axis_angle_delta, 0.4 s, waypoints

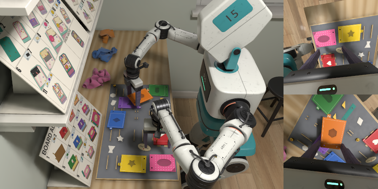R 478 -118 880, 0 0 -100, -52 85 0, 87. L 352 203 908, 0 -1 -100, 100 1 0, 95. Base. Camera 417 828 1863, 1 -70 -71, -100 -2 1

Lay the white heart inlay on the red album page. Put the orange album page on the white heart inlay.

right position: -5.2 11.1 0.8; rotation: 0.00 0.01 1.00 25.9; gripper: 7.6
left position: 2.2 9.2 1.5; rotation: 0.38 -0.21 -0.90 0.5
base: 0.0 0.0 0.0
